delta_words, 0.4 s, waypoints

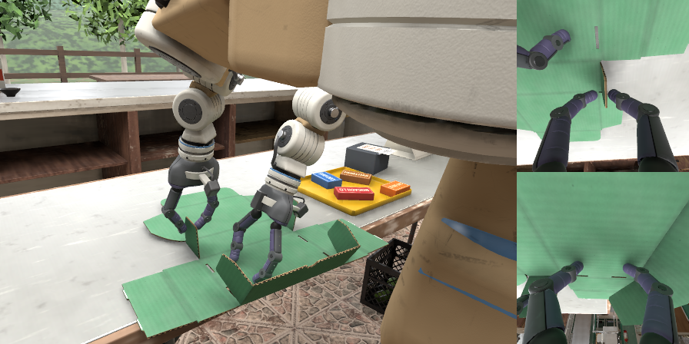R -7 365 557, -36 90 -24, 56 0 -83, 60, tips 0 -38 145, 0 39 145. L -117 322 623, -11 98 16, -83 -1 -55, 15, tips 0 16 146, 0 -16 147. Base. Camera 1183, 1 32 95, 100 -4 0

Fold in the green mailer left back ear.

R right 2 down 10 tipaway 0 open 1t500499501i500500501 L left 2 down 1 away 1 tipaway 0 open 1t500500500i500500500 B500500500
